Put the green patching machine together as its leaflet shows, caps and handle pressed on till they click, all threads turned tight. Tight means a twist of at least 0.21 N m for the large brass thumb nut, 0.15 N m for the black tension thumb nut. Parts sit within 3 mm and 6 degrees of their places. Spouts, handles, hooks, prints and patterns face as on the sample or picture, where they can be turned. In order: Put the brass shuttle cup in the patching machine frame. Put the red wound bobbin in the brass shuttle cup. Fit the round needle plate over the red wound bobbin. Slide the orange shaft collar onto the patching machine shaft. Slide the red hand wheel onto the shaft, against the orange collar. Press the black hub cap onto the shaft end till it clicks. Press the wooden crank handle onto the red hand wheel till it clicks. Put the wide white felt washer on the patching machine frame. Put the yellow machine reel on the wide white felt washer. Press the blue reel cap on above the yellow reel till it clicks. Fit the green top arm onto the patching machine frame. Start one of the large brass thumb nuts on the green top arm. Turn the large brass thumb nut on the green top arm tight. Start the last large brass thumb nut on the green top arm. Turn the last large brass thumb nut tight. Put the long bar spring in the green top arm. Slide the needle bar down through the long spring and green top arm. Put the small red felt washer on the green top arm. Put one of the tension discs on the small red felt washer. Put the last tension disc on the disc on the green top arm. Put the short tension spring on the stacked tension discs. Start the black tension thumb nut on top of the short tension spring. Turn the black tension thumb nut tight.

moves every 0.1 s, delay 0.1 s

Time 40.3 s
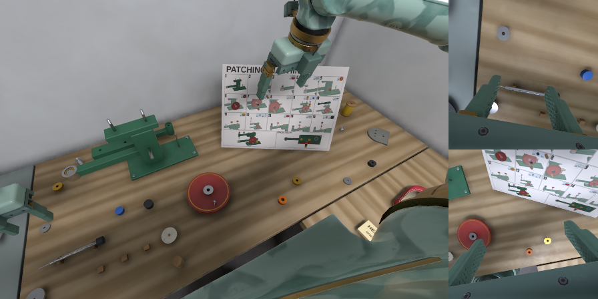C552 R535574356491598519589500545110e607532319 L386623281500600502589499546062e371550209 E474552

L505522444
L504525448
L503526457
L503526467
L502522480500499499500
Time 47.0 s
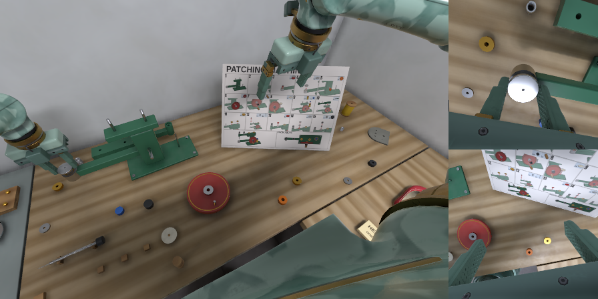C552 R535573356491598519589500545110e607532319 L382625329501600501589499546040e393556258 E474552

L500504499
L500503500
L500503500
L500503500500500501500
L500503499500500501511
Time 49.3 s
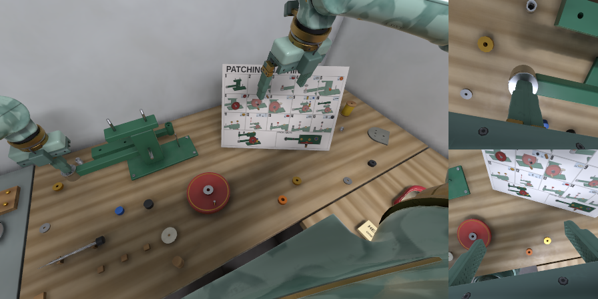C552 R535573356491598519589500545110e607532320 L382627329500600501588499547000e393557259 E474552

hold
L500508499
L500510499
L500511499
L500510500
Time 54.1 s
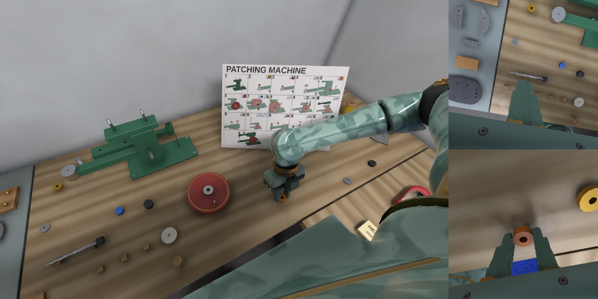C552 R544645318511597479589500546027e601556322 L384573279491598519589499546000e371533200 E474552

R451480507517503509500
R448485507521503512500
R447488507523503513500
R447490507523503514500
R446491507523503515500e466518510
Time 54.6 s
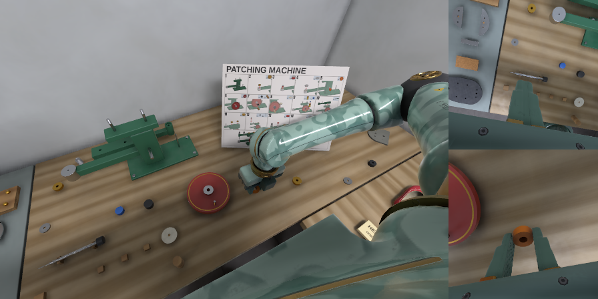C552 R518636321492599512591502541027e589560328 L384573279491598519589499546000e370533200 E474552

R446492507523503515500
R446492507522503515500
R446493508522503515500
R447493508523503515500e457530496
R447493508523503515500e457529492
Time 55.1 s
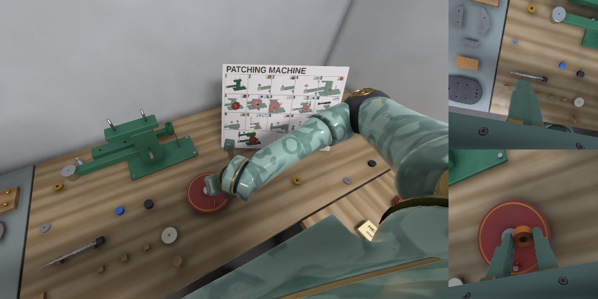C552 R490632324469581550592512538027e568573329 L384574279491598519589499546000e371533200 E474552

R447493508523502516500e457527489
R447494509522502516500e458524487
R448495511522501515500e461525482
R450495512521501514500e465525478
R454497514518501512500e469521478
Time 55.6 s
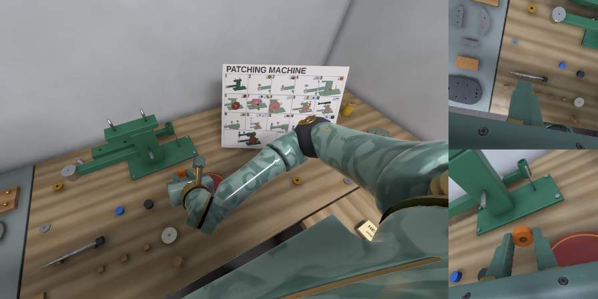C552 R461628329454544577589522541027e546587321 L384573279491598519589499546000e371533200 E474552

R461500515513500509500e472512484
R472502515507499505500
R483503513503499502500
R492503509501500500500
hold
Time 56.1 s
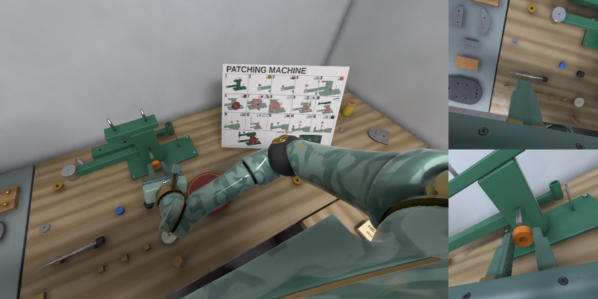C552 R445628336450525583586526544027e536589316 L384573279491598519589499546000e371533200 E474552

hold
hold
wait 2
R500498501
R499497502501500500500
R498497502
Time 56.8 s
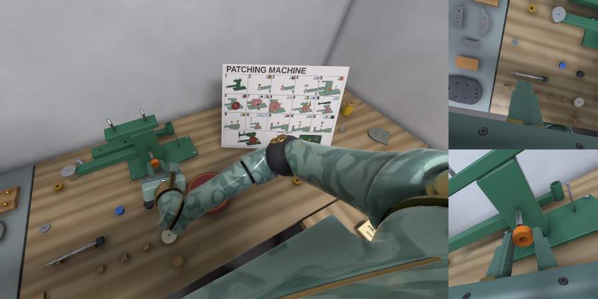C552 R445628337450525583586526544027e536589317 L384573279491598519589499546000e371533200 E474552

R498497502
R498498503
R498499504
R498499505
R498499505
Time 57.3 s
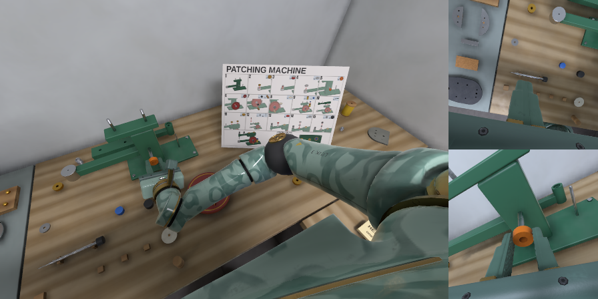C552 R444627339450525583586526544027e535588317 L384573279491598519589499546000e371533200 E474552

R498500505
R498500505
R498500505
R498500505e496495502
R498500505
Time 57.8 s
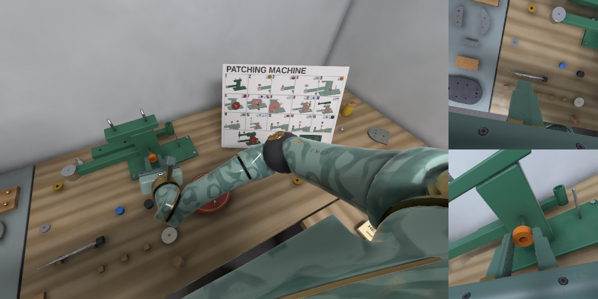C552 R442627342450525583586525544027e534587318 L384574279491598519589499546000e371533200 E474552

R498499505
R498500505
R498500505
R498500505
R498499505
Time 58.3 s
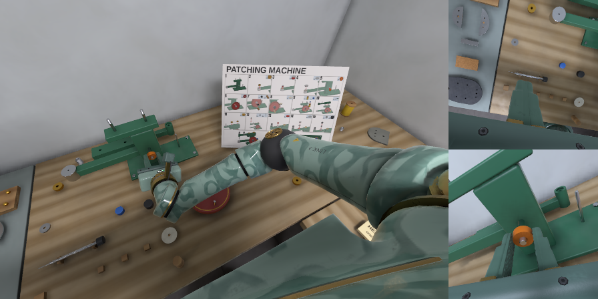C552 R441627344450525583586525544027e533586318 L384574279491598519589499546000e371533200 E474552

R498499505
R498500505
R498500505
R499500504
R499499505
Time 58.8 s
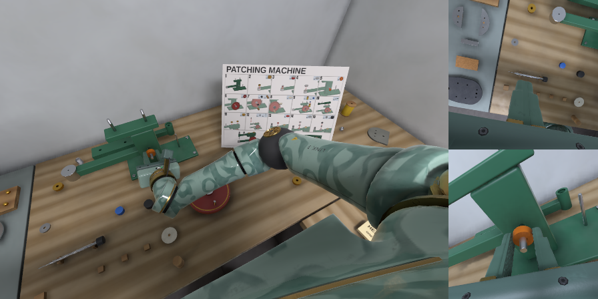C552 R439627347450525583586526544027e532585318 L384574279491598519589499546000e371533200 E474552

R498499505
R498500505
R498500505
R498500505
R498499505500500500510
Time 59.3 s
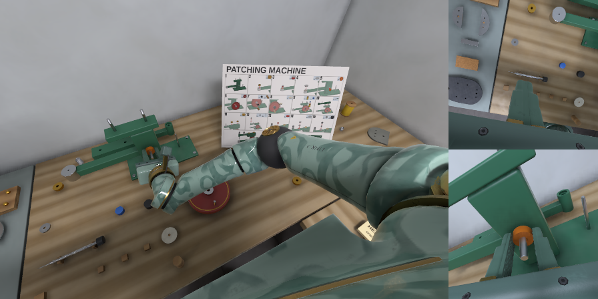C552 R438627349450525583586525544027e531584318 L384574279491598519589499546000e371533200 E474552

R499500503
hold
hold
hold
hold
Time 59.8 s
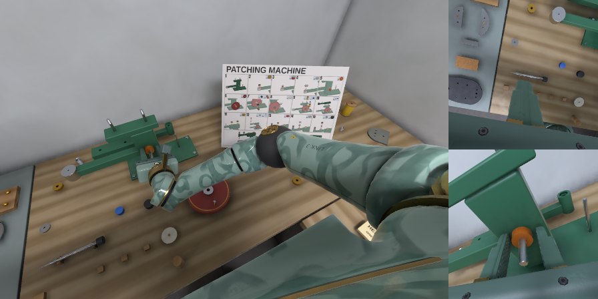C552 R438627350450525583586525544037e530584318 L384574279491598519589499546000e371533200 E474552

hold
hold
hold
hold
hold
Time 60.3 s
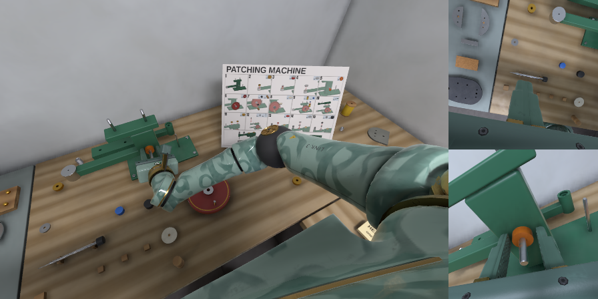C552 R438627350450525583586525544037e530584318 L384574279491598519589499546000e371533200 E474552

hold
hold
hold
hold
hold
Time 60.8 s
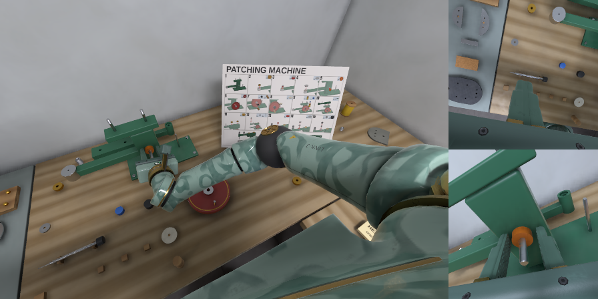C552 R438627350450525583586526544037e530584318 L384574279491598519589499546000e371533200 E474552

hold
hold
hold
R503499495e501499502
R506499489e504501502
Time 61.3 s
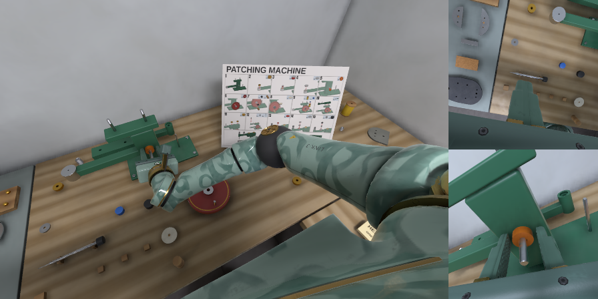C552 R438627349450525583586526544037e530584319 L384574279491598519589499546000e371533200 E474552

R511497483500499498500e510503502
R516497479499498493512e514502503
R519497480498496484500e515495509
R521498482497493475500e513487514
R521498485496490470500e512481516
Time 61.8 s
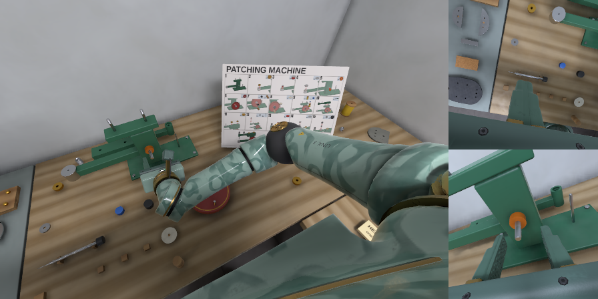C552 R447626340451537579587508549049e537582323 L384573279491598519589499546000e371533200 E474552

R522498486495488469500e510477517
R523499486494486469500e509474517
R524499487493484469500e508472517
R524499488493482470500e508469516
R525500488492480472500
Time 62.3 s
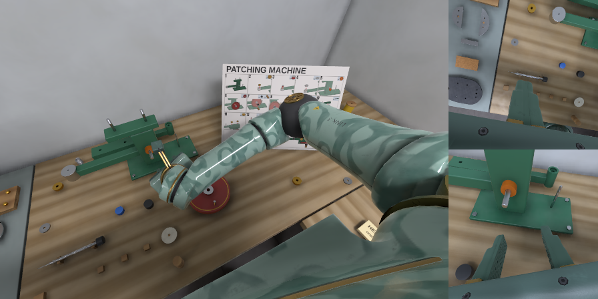C552 R459626333462568562563470572049e542568331 L384573279491598519589499546000e371533200 E474552

R526500488491479473500
R526500488490478474500
R526500489489477476500
R526501489488475478500
R526503489487474480500
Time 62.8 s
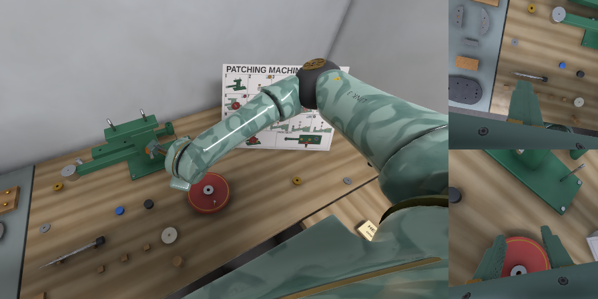C552 R473626327478591536512466593049e548555336 L384574279491598519589499546000e371533200 E474552

R526504490486474481500
R526507490486473483500
R525510491485473485500
R521513493487478489500
R515515494490484493500
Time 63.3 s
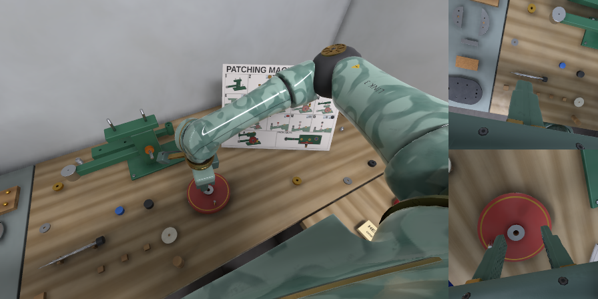C552 R485631322496600506461493592049e554552337 L384573279491598519589499546000e371533200 E474552

R508514496494491496500
R504511499
R501506500
R501502500500500500500
hold
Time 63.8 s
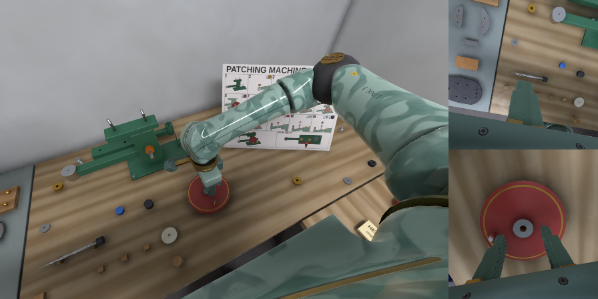C552 R488636321499600500454499589049e554555337 L384573279491598519589499546000e371533200 E474552

hold
hold
hold
hold
hold
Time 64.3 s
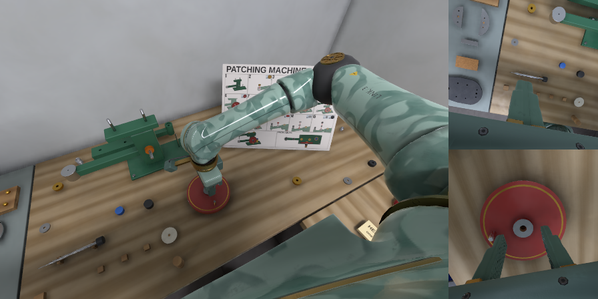C552 R488636321499600500454499589049e554555337 L384573279491598519589499546000e371533200 E474552

hold
R500506500
R499512499500499500500
R500516499
R500515499
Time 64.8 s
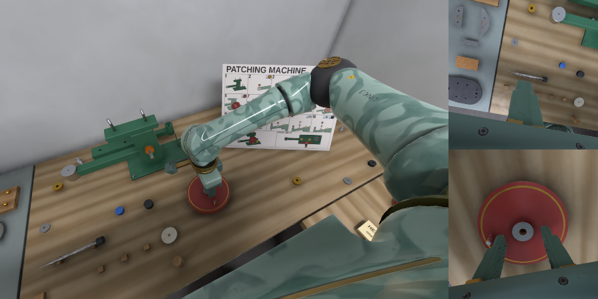C552 R487640321499600500453499588049e554557336 L384573279491598519589499546000e371533200 E474552

R500512500
R500509499
hold
R501501500
R501500500500500500460
